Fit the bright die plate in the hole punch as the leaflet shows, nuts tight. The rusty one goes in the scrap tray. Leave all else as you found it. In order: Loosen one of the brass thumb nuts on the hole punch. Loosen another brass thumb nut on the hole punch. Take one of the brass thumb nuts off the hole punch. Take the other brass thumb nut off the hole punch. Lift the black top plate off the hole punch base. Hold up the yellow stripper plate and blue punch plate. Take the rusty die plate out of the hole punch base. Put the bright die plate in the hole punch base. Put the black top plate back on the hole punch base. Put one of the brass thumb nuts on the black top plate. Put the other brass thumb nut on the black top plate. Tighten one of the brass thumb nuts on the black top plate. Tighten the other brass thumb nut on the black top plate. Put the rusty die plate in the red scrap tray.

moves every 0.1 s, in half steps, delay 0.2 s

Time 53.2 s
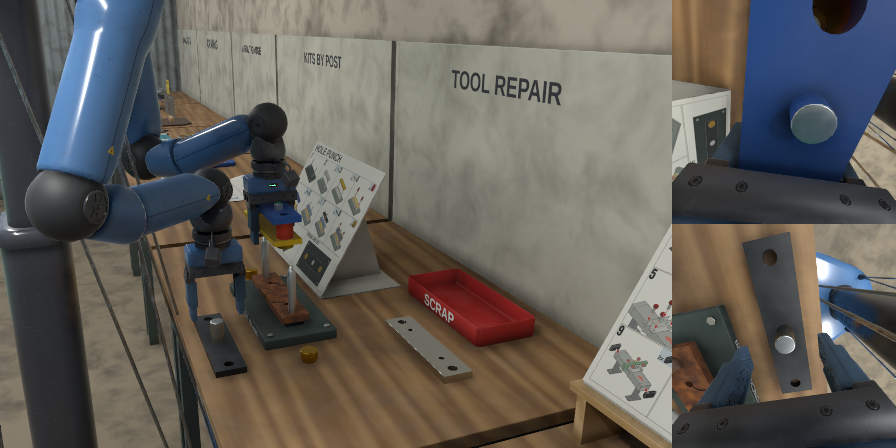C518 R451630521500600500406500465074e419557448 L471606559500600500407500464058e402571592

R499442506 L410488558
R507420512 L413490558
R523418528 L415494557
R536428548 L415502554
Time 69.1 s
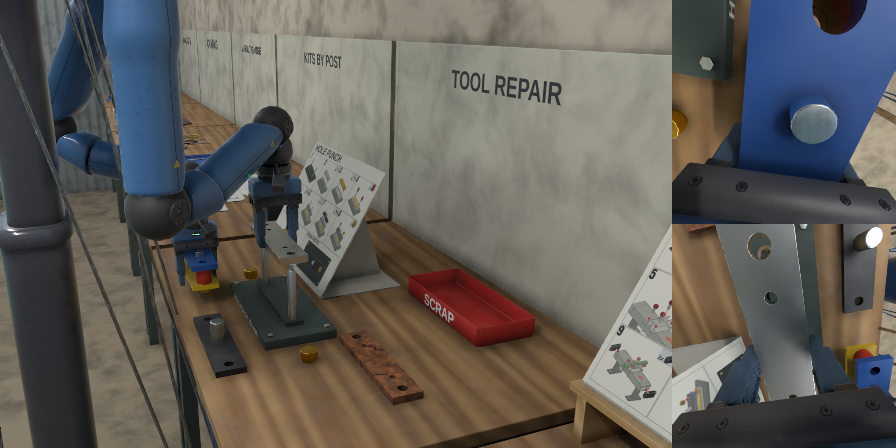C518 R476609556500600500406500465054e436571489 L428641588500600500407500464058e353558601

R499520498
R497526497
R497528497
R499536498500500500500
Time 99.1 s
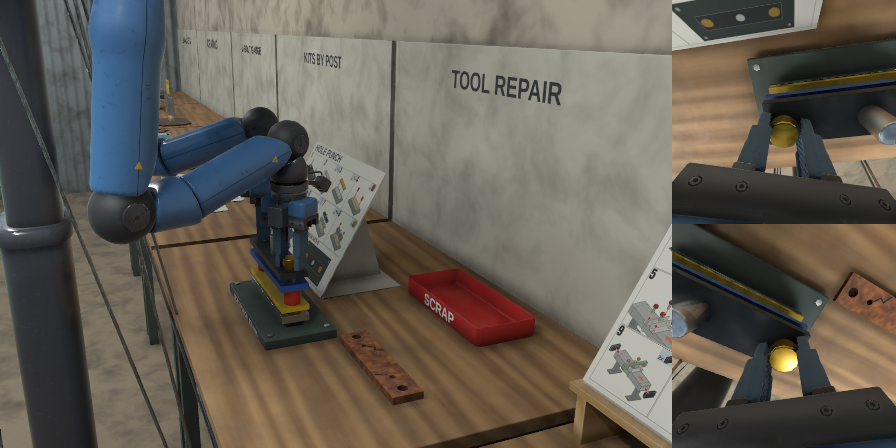C518 R484612534500600500583500445030e426569481 L467612578500600500503500400030e391571595

R499500498500500500510 L500500500500500500510
hold
hold
hold
hold
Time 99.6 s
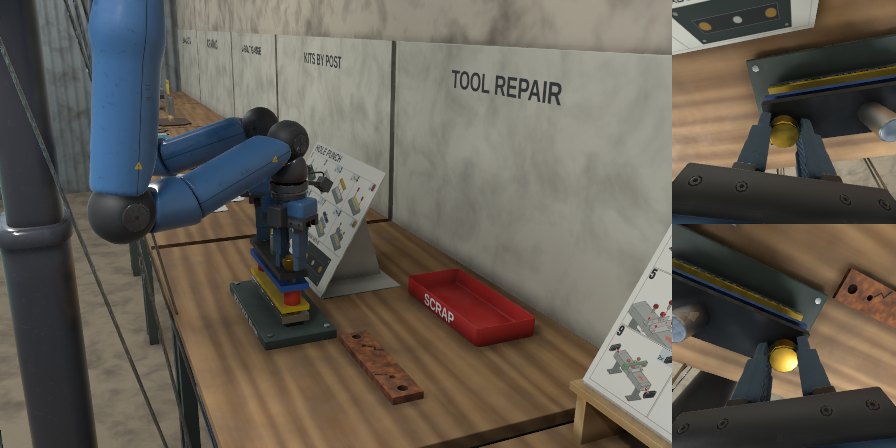C518 R484612534500600500582500443030e426569481 L467612578500600500502500400031e391571595

hold
R501498502500492500500 L500500500500492500500
R501500502500452500500 L500500500500454500500
R500500500500412500500 L500500500500412500500
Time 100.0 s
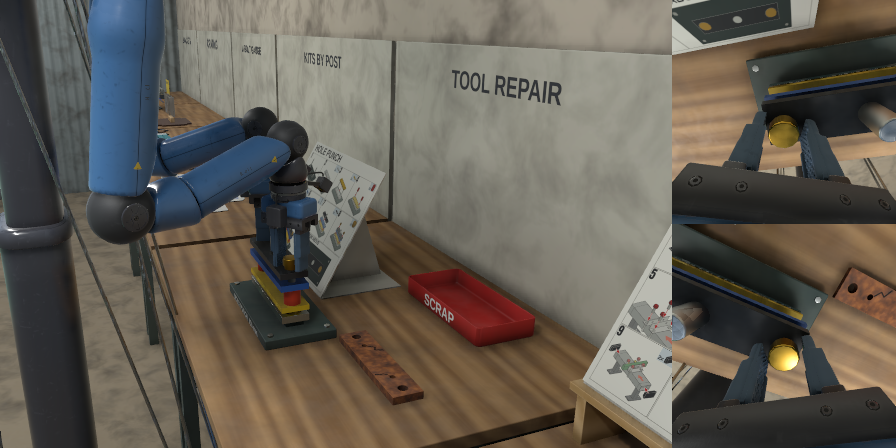C518 R484612534500600500583500444040e426569481 L467612578500600500503500400040e391571595

R500500500500396500500 L499500498500396500500
R500500500500392500500 L499500498500392500500
R500500500500390500500 L500500500500392500500
R500500500500392500500 L500500500500392500500
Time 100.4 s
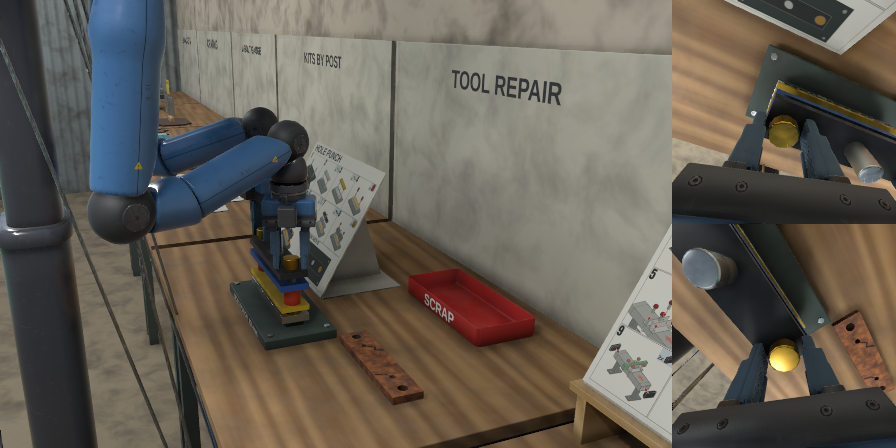C518 R484612534500600500600500505040e426569481 L467612578500600500563500422040e391571595

R500500500500392500500 L500500500500390500500
R500500500500390500500 L500498500500392500500
R500498500500392500500 L500498500500392500500
R500498500500392500500 L500500500500392500500
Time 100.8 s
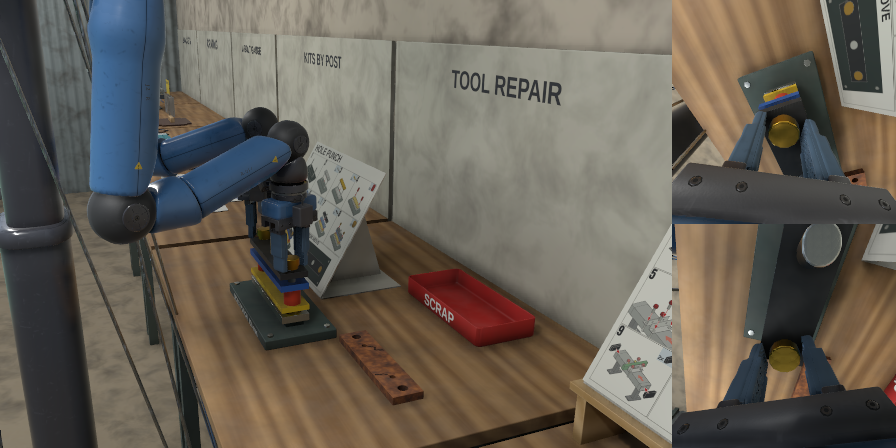C518 R484612534500600500563500578040e426569481 L467612578500600500600500494040e391571595

R500500500500392500500 L500500500500392500500
R500500500500392500500 L500500500500392500500
R500500500500392500500 L500500500500390500500
R500500500500392500500 L500500500500392500500
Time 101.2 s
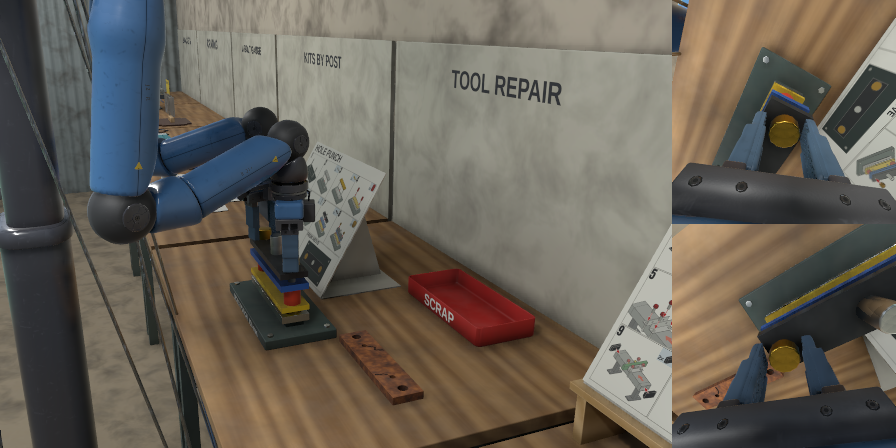C518 R484612534500600500485500599040e426569481 L467611578500600500571500570040e391571595

R500500500500392500500 L500500500500392500500
R500500500499392498500 L500500500500392500500
R500500500499392498500 L500500500500392500500
R500500500500390500500 L500500500500392500500
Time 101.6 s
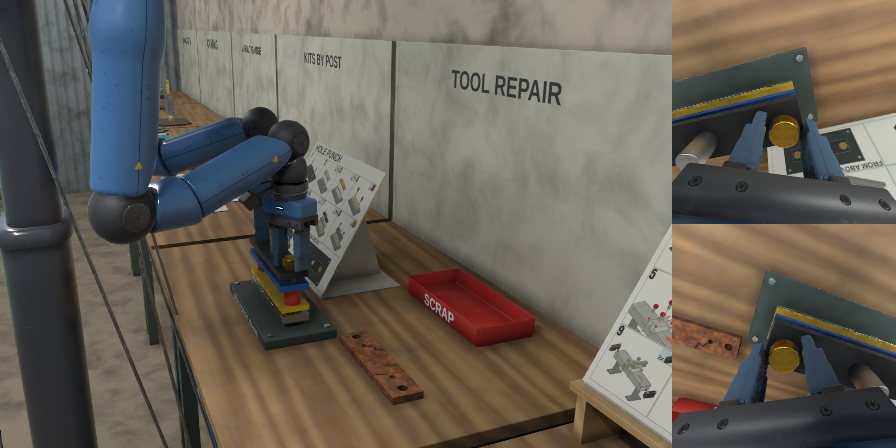C518 R484612534500600500417500555040e426570481 L467612578500600500496500600040e391571595

R500500500500390500500 L500500500500392500500
R500500500500392500500 L500500500499390498500
R499500498500392500500 L500500500499390498500
R500500500500392500500 L500500500500392500500
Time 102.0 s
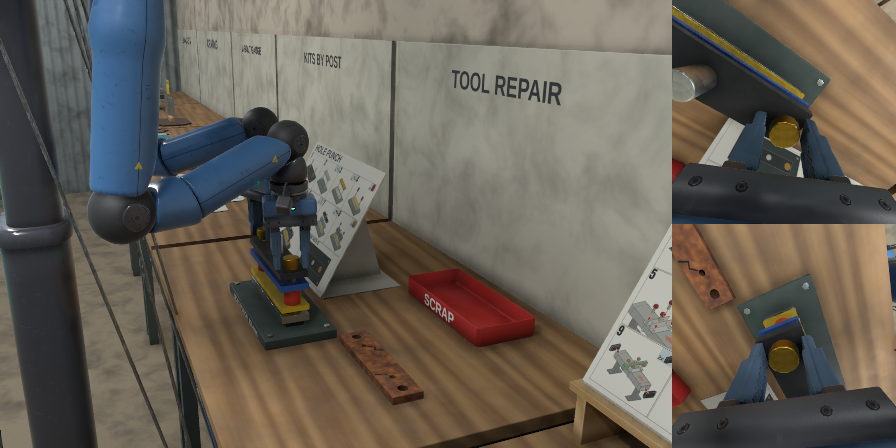C518 R484612534500600500403500475040e426569481 L467612578500600500423500564040e391571595

R500500500500392500500 L500498500500392500500
R500500500500392500500 L500500500500392500500
R500500500500392500500 L500500500500392500500
R500498500500398500500 L500500500500400500500
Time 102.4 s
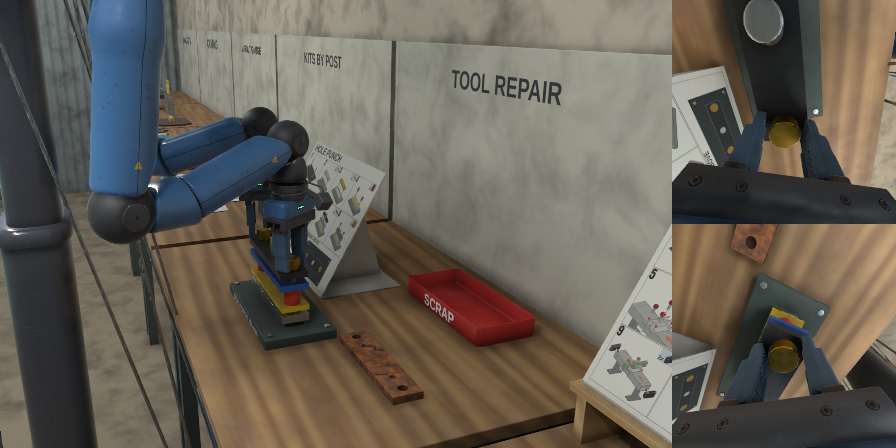C518 R484612534500600500453500412040e426569481 L467611578500600500401500486040e391571595

R500498500500438500500 L500500500500438500500
R500500500500480500500
hold
R500500500500500500460 L500500500500500500460
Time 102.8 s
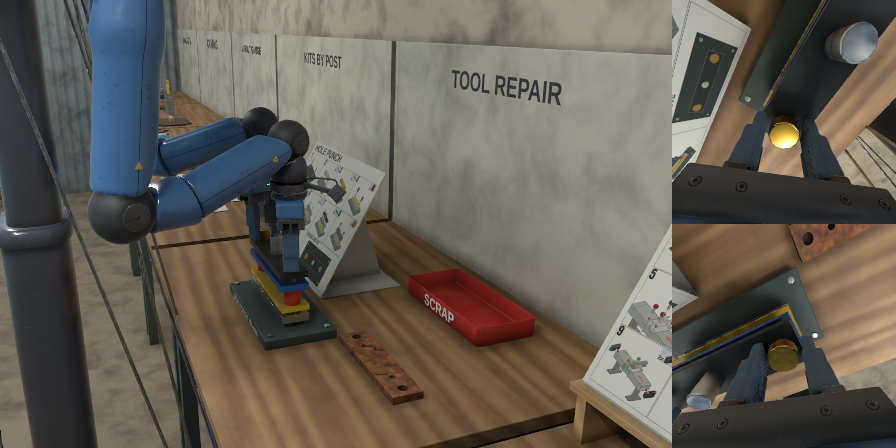C518 R484612534500600500510500401040e426570481 L467612578500600500425500434040e391571595

hold
hold
hold
hold
hold
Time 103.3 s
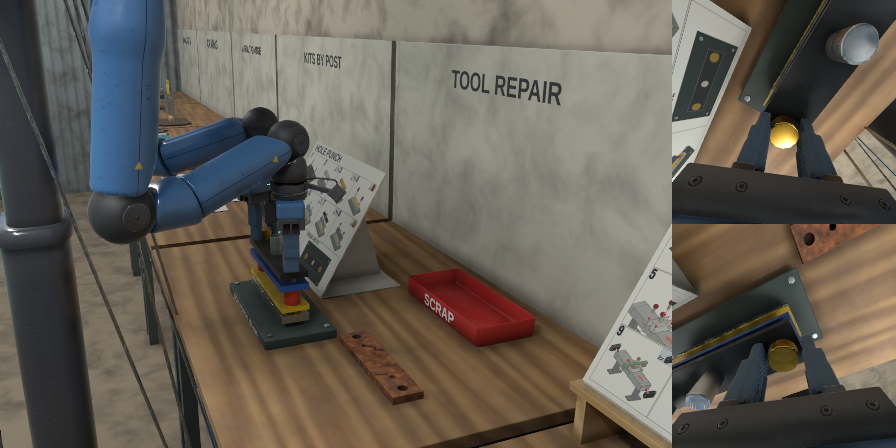C518 R484612534500600500511500401034e426570481 L467612578500600500425500433030e391571595

R499500498499508498500 L500498500500508500500
R499500498499546498500 L500500500500546500500
R499500498500588500500 L500500500500588500500
R499500498500606500500 L500500500500606500500
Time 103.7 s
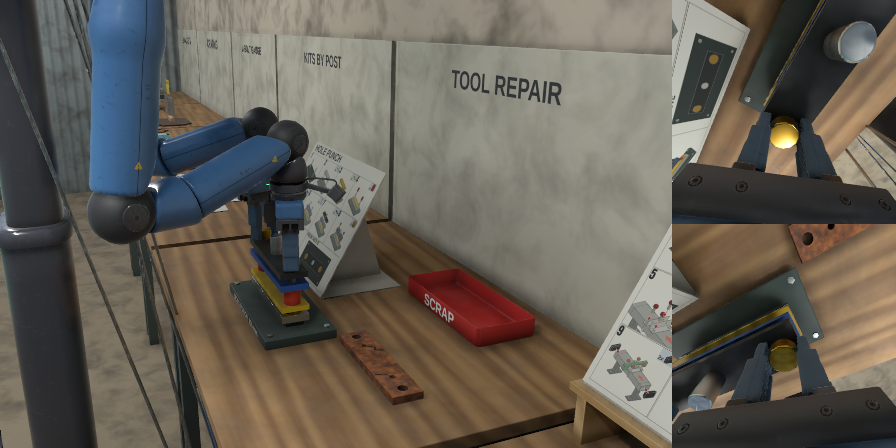C518 R484612534500600500504500400030e426569481 L467612578500600500421500439030e391571595

R499500498500610500500 L500500500500608500500
R499500498500610500500 L500500500500608500500
R499500498500610500500 L500500500500608500500
R499500498501610502500 L500500500500608500500
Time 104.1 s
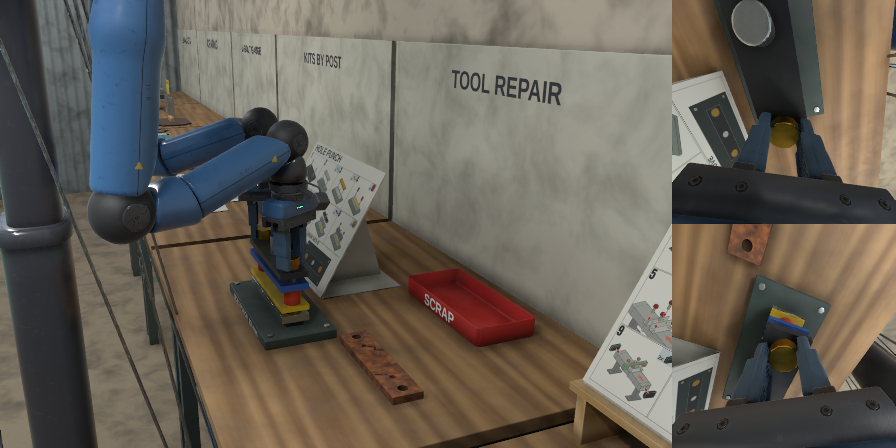C518 R484612534501600500431500427030e426569481 L467612578500600500401500514030e391571595

R499500498501610502500 L500500500500608500500
R499500498500610500500 L500500500500610500500
R499500498500608500500 L500500500500610500500
R499500498500608500500 L502500499500608500500
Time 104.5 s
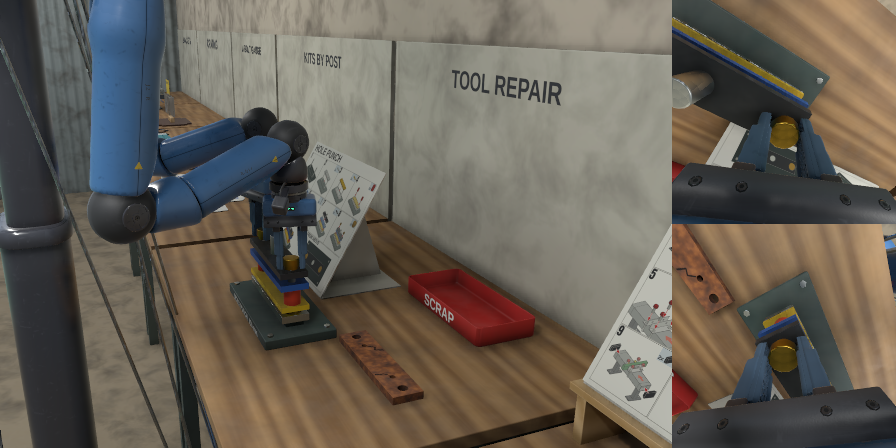C518 R484612534500600500400500502030e426569481 L467612578500600500444500583030e391571595

R499500498500610500500 L502500499500608500500
R499500498500610500500 L502500499502608499500
R499500498500610500500 L502500499502608499500
R499500498500610500500 L502500499500608500500
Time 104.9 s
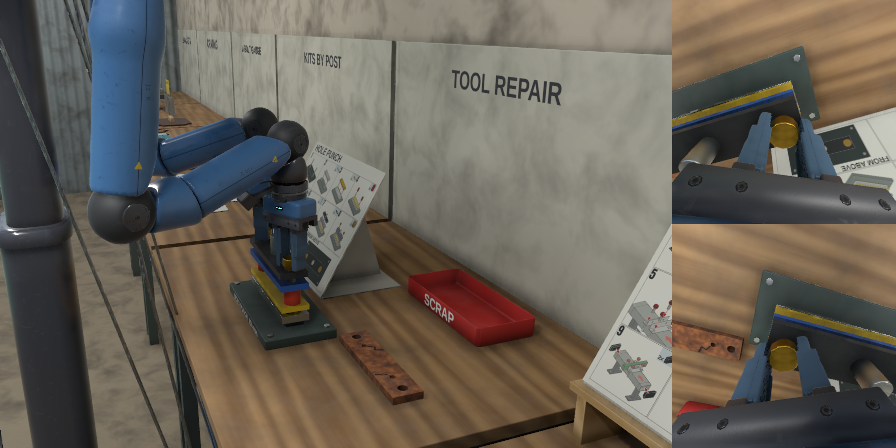C518 R484612534500600500434500575030e426569481 L467612578500600500523500597030e391571595

R499500498500608500500 L502500499502608499500
R499500498501608502500 L502500499502610499500
R499500498501608502500 L502500499502610499500
R499500498500610500500 L502500499502610499500
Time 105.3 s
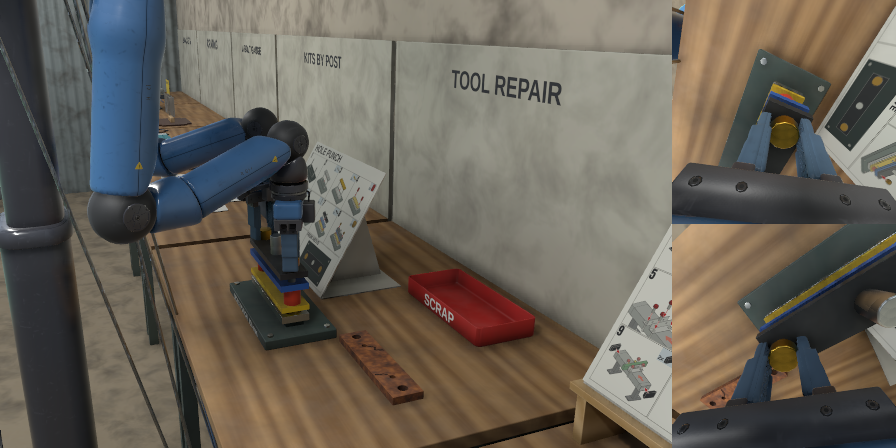C518 R484612534500600500512500599030e426569481 L467612578500600500588500548030e391571595

R499500498500608500500 L500500497500608500500
R499500498500608500500 L500500497500608500500
R499500498502608499500 L500500497500608500500
R499500498502610499500 L499500498500608500500
